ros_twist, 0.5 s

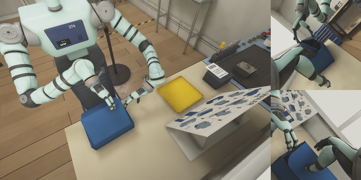R 525 36 930, 31 6 -95, 93 16 32, 58, tips 13 3 104, 18 73 105, 3 73 105. L 530 142 842, 7 -44 -90, -12 89 -45, 81, tips 13 10 103, 18 -89 104, 3 -90 105. Base. Camera 859 9 1463, -52 26 -81, 49 87 -4

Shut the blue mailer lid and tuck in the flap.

right_twist: {linear: {x: 0.041, y: 0.001, z: -0.049}, angular: {x: -0.04, y: 0.22, z: 0.01}}
right_gripper: {position: 0.044}
right_thumb: {thumb_x: 0.000, thumb_y: 0.004, thumb_z: 0.000}
right_index: {index_x: 0.000, index_y: 0.000, index_z: 0.000}
right_middle: {middle_x: 0.000, middle_y: 0.000, middle_z: 0.000}
left_twist: {linear: {x: 0.000, y: 0.000, z: 0.000}, angular: {x: 0.00, y: 0.00, z: 0.00}}
left_gripper: {position: 0.072}
left_thumb: {thumb_x: 0.000, thumb_y: 0.000, thumb_z: 0.000}
left_index: {index_x: 0.002, index_y: 0.001, index_z: 0.000}
left_middle: {middle_x: 0.000, middle_y: 0.000, middle_z: 0.000}
cmd_vel: {linear: {x: 0.000, y: 0.000}, angular: {z: 0.000}}
